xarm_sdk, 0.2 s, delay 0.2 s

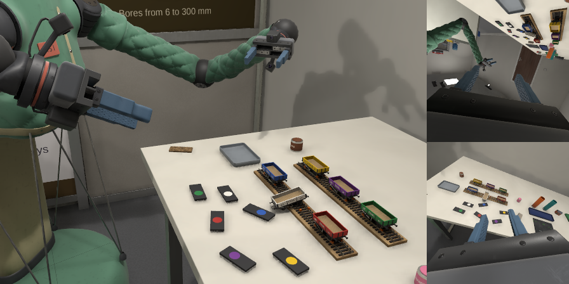R 628 -516 263, 74 51 -45, 68 -57 47, 45. L 733 72 223, -16 -96 -22, 99 -17 -1, 78. Camera 871 -1020 471, -22 88 -41, 97 25 1
right.set_servo_cartesian([627.6, -516.2, 263.4, 133.8, -49.6, 88.4])
right.set_gripper_position(344)
left.set_servo_cartesian([732.6, 72.3, 223.1, -178.4, 77.6, 82.1])
left.set_gripper_position(603)

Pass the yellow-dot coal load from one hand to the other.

right.set_servo_cartesian([683.4, -494.1, 227.1, 135.4, -25.1, 93.6])
left.set_servo_cartesian([785.5, -1.3, 203.4, -180.5, 73.0, 68.6])
